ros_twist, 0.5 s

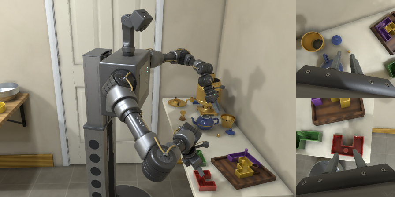R 452 -203 79, 40 26 -88, 55 -83 0, 44. L 559 330 171, 47 -16 -87, -33 -95 0, 28. Base. Camera 388 -1257 861, -17 91 -38, 98 19 3

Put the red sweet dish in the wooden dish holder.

right_twist: {linear: {x: 0.023, y: 0.014, z: -0.050}, angular: {x: 0.00, y: 0.00, z: -0.02}}
right_gripper: {position: 0.037}
left_twist: {linear: {x: 0.000, y: 0.000, z: 0.000}, angular: {x: 0.00, y: 0.00, z: 0.00}}
left_gripper: {position: 0.028}
cmd_vel: {linear: {x: 0.000, y: 0.000}, angular: {z: 0.000}}
